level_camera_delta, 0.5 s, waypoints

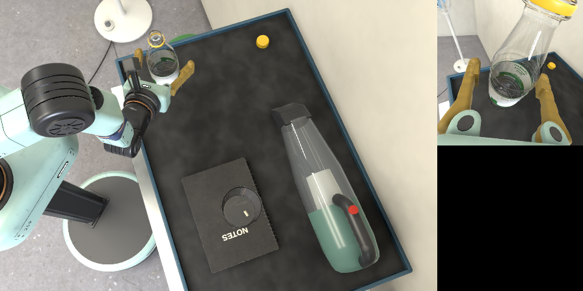R -110 688 384, 23 37 90, 97 0 -25, 99. Camera 1750, 1 96 28, 100 -1 0

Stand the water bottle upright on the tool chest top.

R493484471496505502501
